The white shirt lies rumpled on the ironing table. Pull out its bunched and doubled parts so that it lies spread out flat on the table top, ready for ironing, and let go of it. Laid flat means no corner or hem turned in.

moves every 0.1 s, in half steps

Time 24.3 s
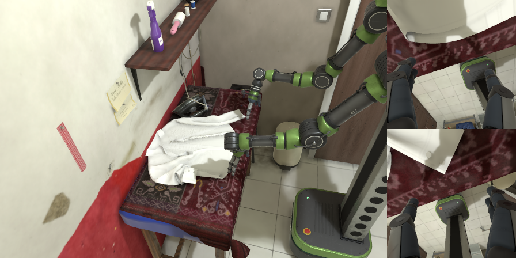C542 R572789593499600500556500583126t500425646i512574647m488574647e660721571 L539790488499600501568500574126t500575645i512426647m488426647e610714458

R502498499t500501500i500499500m500499500 L502498499t500499500i500501500m500501500
R496492495501498502500t500509500i500491500m500491500 L493490498501498502500t500491500i500509500m500509500
R488482487503496503500t500512500i500488500m500488500 L479478494502494506500t500488500i500512500m500512500
R476466476505492509500t500511500i500489500m500489500 L459462490504490511500t500489500i500511500m500511500
R464454467507490510500t500510499i500490499m500490499 L443450486507484515500t500489500i500511500m500511500
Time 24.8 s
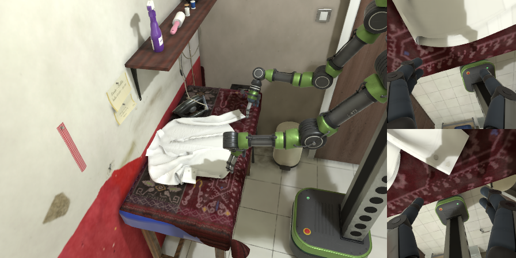C542 R569786591496600502553500585106t500438646i512561647m488561647e659721570 L534786487495600502565502576107t500563646i512439647m488439647e610713458

R456444459509488514500t500511500i500489500m500489500 L431438486507482517500t500489500i500511500m500511500
R451438457509486514500t500511500i500489500m500489500 L424434484507480517500t500489500i500511500m500511500
R450436455509486516500t500512500i500488500m500488500 L422430485506480519500t500489500i500511500m500511500
R450436455509486516500t500501500i500500499m500500499 L422432485506480519500t500489500i500511500m500511500
R450438455509486516500t500509500i500494500m500494500 L422432485506480519500t500489500i500511500m500511500
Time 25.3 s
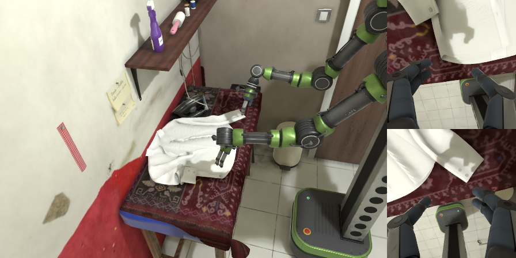C542 R558773582485599508545499589081t500450646i512549647m488549647e657721567 L517772484481598506552505585074t500546646i512455647m488455647e605710456

R450436455509486516500t500503500 L422432485508480518500t500489500i500511500m500511500
R450436455509486516500t500504500 L422430485508480518500t500489500i500512500m500512500
R448434456509486516500t500506499i500494500m500494500 L422432485507480521500t500497499i500503499m500503499
R450436455509486514500t500518498i500487499m500487499 L422432485507480521500t500487497i500510498m500510498
R450436455509486514500t500505500i500496500m500496500 L424432486506480519500t500497500i500502500m500502500
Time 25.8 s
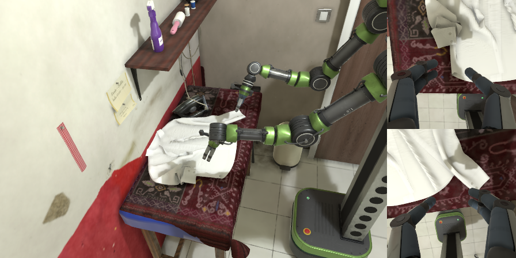C542 R546759572473595513535497594055t500465645i512537646m488537646e652719564 L499757480467594507538507592047t500532644i512468646m488468646e598704454

R450436455509486516500t500495500i500503500m500503500 L422430487506480519500t500487498i500510499m500510499
R451438457509484516500 L422430485506480519500t500501501i500500501m500500501
R451438457509484516500 L424432484508480518500
R451438459509486514500 L424432484508480518500
R456446461508488512500 L433440488505482517500i500499500m500499500
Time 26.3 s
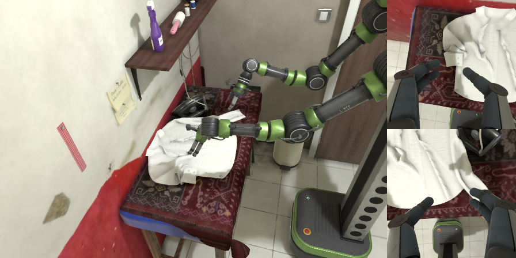C542 R534746563461591516525494597069t500456645i512542647m488542647e645715561 L481743477454589506523506597044t500531645i512470647m488470647e590696452

R465456469506490511500 L444448490505484515500
R479470479505494509500 L465466494504490511500
L483478499
R499492498501498502500
hold
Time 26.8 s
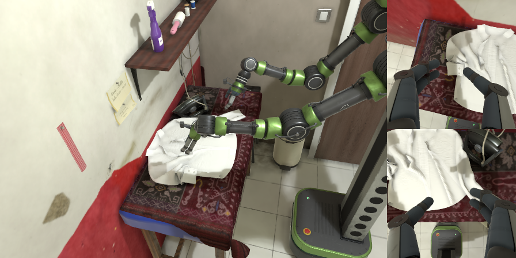C542 R530741559457589517522492597069t500456645i512543647m488543647e642713559 L474737476448586505517505598044t500531645i512470646m488470646e587692452

hold
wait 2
L504498501
R505498503 L507496502
hold
L507496502
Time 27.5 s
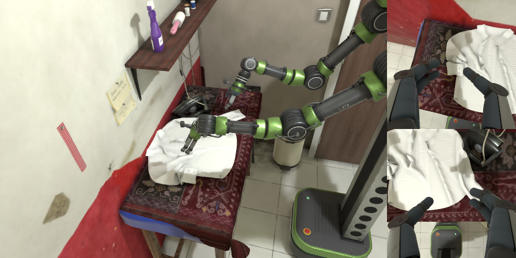C542 R530741559457589516521493597069t500456645i512543647m488543647e642713559 L474737476448585505517505598044t500531645i512470646m488470646e587693452

R505498503
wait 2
L504498501
R503504501 L504502501
R503512501e496512501 L504512501e494508502
R504526501e496526501 L504526501e494522502
R504540501e496540501 L504540501e494536502
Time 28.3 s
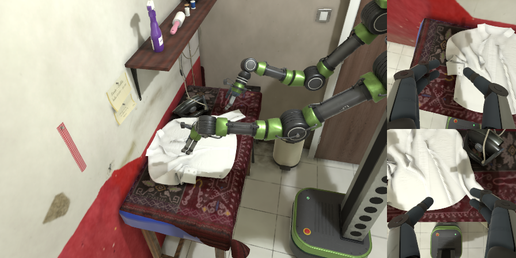C542 R530743559457589516521493597069t500456645i512543647m488543647e642715559 L475740476448585505517505598044t500531645i512470646m488470646e587695452

R502550499e498546501 L503550501e494542502
R502562499e498550501 L503560501e494544502
R502560499e498550501 L503558501e494546502
R503554501e496550501 L504552501e496546501
R503548501e496550501 L504548501e496546501
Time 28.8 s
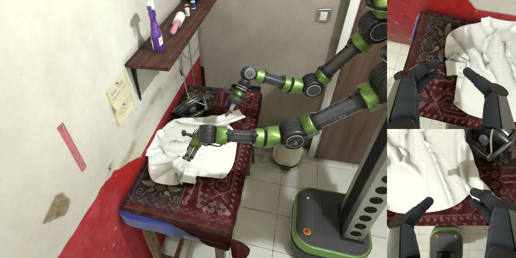C542 R530756559457589516521493597069t500456645i512543647m488543647e642726559 L474752476448586505517505598044t500531645i512470646m488470646e587706452

R504548501e496550501 L504548501e494546502
R504550501e496550501 L504550501e494546502
R503550501e496550501 L503548501e494544502
R503550501e496550501 L503548501e494546502
R503550501e496550501 L503550501e494546502
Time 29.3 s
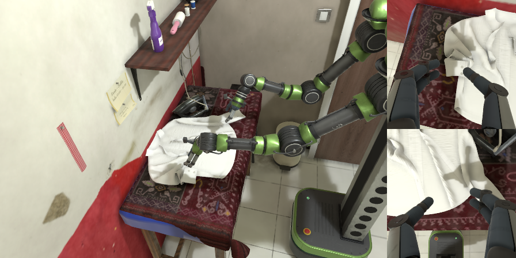C542 R530767559457589516521493597069t500456645i512543647m488543647e642737559 L474763476448585505517505598044t500531645i512470646m488470646e587717452

R503552501e496550501 L504550501e496546501
R503552501e496550501 L504550501e496546501
R503550501e496550501 L504548501e496546501
R504550501e496550501 L504550501e494546502
R503548501e496550501 L503548501e494544502
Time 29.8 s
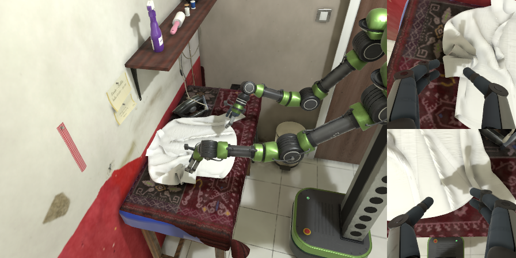C542 R530778559457589516521493597069t500456645i512543647m488543647e642749559 L475775476448585505517505598044t500531645i512470646m488470646e587728452

R503550501e496550501 L503550501e494546502
R503550501e496550501 L503550501e494546502
R503550501e496550501 L504548501e496546501
R502544499e496548501 L504542499e496546501
R502534499e494544500 L504532499e496542501
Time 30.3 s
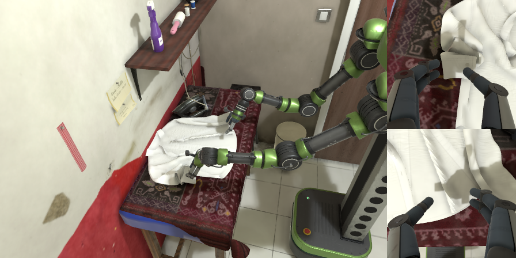C542 R530790559457589516521493597069t500456645i512543647m488543647e642760559 L475786476448585505517505598044t500531645i512470646m488470646e587740452

R502520499e494530500 L504520499e494528502
R503508501 L503508501
hold
hold
hold
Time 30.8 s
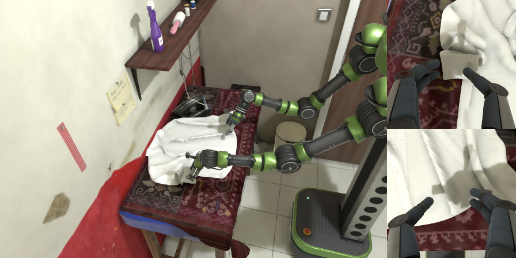C542 R530792559457589516521493597069t500456645i512543647m488543647e642764559 L474788476448585505517505598044t500531645i512470646m488470646e587744452

R503512501 L505514503
R501526504 L503530503500498500500
R501536504 L503544503
R500540506 L503548503
R500540506 L503548503
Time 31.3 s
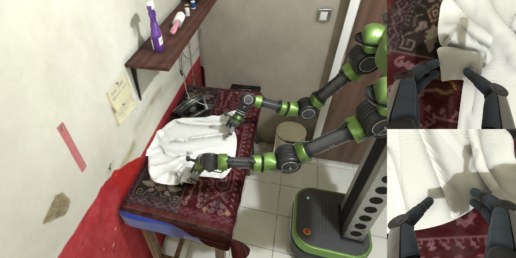C542 R530798560457589516521493597069t500456645i512543647m488543647e642765559 L474796477448586504516505599044t500531645i512470646m488470646e587744452

R502536506 L503544503
R503524503 L503530503
hold
hold
R503506501500500500500 Lt500501500
hold
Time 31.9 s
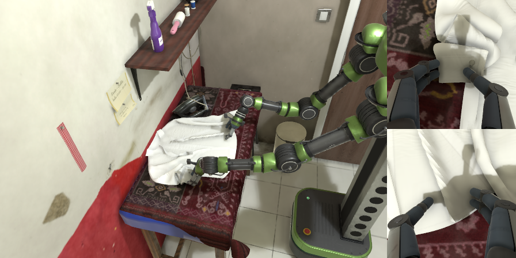C542 R530802560456588516521493597069t500456645i512543647m488543646e643765560 L475801477448585504516505599045t500531645i512470646m488470646e587743453

Rt500500501
Rm500501500 Lt500499500i500501500m500501500
L503502501t500495500i500505500m500505500
L503506501497500499500
R510506497t500499500 L503506501t500495500i500505500m500505500
R519506488499504498500 L503506501t500496500i500505500m500505500
R529506480499506498500 L503506501498500501500t500496500i500505500
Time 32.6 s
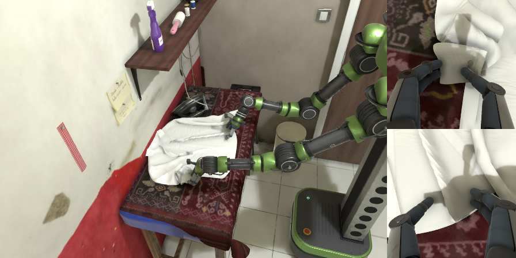C542 R530802560456588516522493597069t500456646i512543647m488543646e644766559 L474801477449586503516506599035t500526645i512475646m488473646e586743453

R534506475499508496500 Lt500496500i500505500
R537506471501508496500m500499501 L505504503498500501500t500496500i500505500m500505500
R537506470501506496500 Lt500496500i500505500
R537506471499506496500 L503504503498500501500t500496500i500505500
R537506471498506494500t500498500m500498500 L503504501497500499500t500496500i500505500m500505500
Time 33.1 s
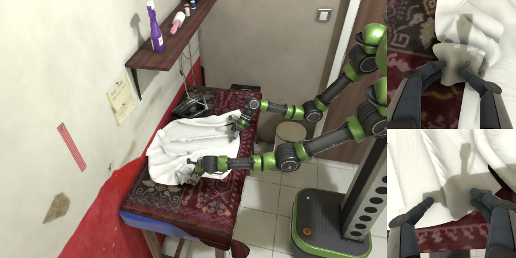C542 R537802554458589518527493596070t500456646i512543647m488545647e650769557 L474802477448585502516508598024t500520645i512483647m488475647e587743453

R539506471498508494500 L503504501496500499500t500496500i500505500m500505500
R539506471498508494500m500497500 L504504501496500499500t500496500i500505500m500505500
R537506471499508496500 L505504503494500502500t500496500i500505500m500505500
R536506474499506496500 L505504503494500502500t500496500i500505500m500505500
R527502481499504496500 L505504503492500502500t500496500i500505500m500506500
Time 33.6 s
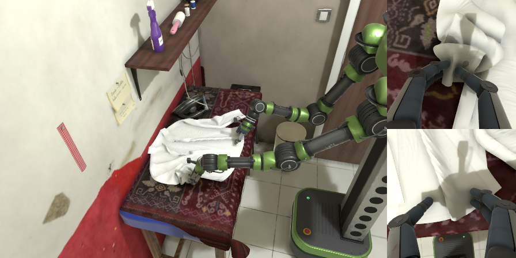C542 R544802549461590519532493595070t500455645i512543647m488544647e655772554 L474802477448585498516512598014t500514645i512489647m488477647e587743454

R518496490m500498500 L503504503492500501500t500495500i500505500
R509488495499502498500m500498500 Lt500495500i500505500m500506499
R504478499t500501500 Lt500495500i500506500m500507499
R502470499 Lt500495500i500506499
R502464499m500501500 L504502501t500495500i500506499
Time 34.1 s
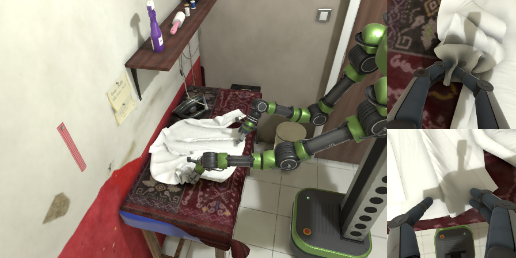C542 R546799547463591519533493594070t500455646i512543647m488542647e656772554 L474802477447585495516516597004t500509646i512494648m488481647e587743455

R502464499 L511494494t500494500m500506500
R502466499 L519482488t500499499i500503499
R503470501 L523470480m500506500
R503476501 L526460477m500506499
R503484501 L522466483m500506499
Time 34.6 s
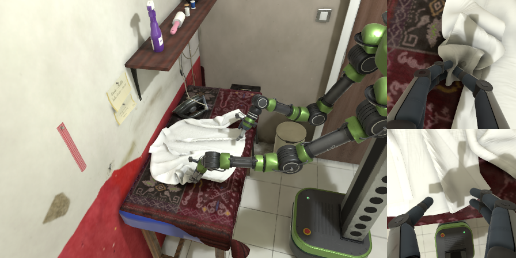C542 R546792547463591519533493594070t500456645i512543647m488542647e654772554 L477798475447585495516515597001t500509646i512495648m488488647e591748454

R503490501 Lm500506500
Lm500505500
Lm500506500
Lm500507499
Lm500508499
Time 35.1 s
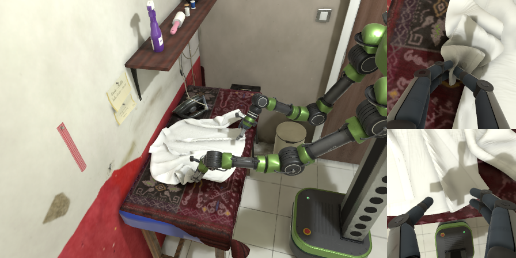C542 R546791547463591519533493594070t500456645i512543647m488542647e653771554 L479796473448585495516515597000t500510646i512495648m488492648e592749453

Lt500496498i500505498m500505498
Lt500485493i500513494m500512494
L502496499t500475486i500521489m500520489
Lt500471482i500524486m500524486
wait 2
Li500522487
R504498505500498500500t500506500i500494500m500494500 L507496496
R504498520500494500500t500512500i500488500m500488500 L521490479
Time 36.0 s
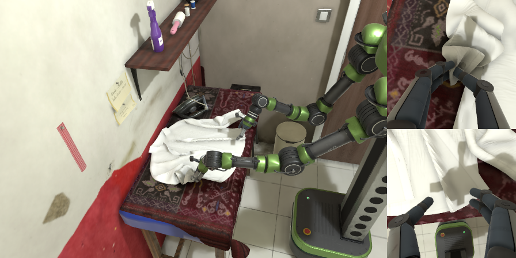C542 R546791547463591519533493594068t500457646i512542647m488542647e653771554 L479795473447585495516516597000t500509645i512498647m488494647e592749453

R506500538500488500500t500512500i500488500m500488500 L536486455500502500500
R507500563501482502500t500505499i500496499m500496499 L548488426499512498500
R508498579501478502500t500501500i500499500m500499500 L552492406499522496500
R508498592503474501500t500505499i500496499m500496499 L552496391500530494500
R507498596502472499500t500516497i500488498m500487498 L549500388499534492500
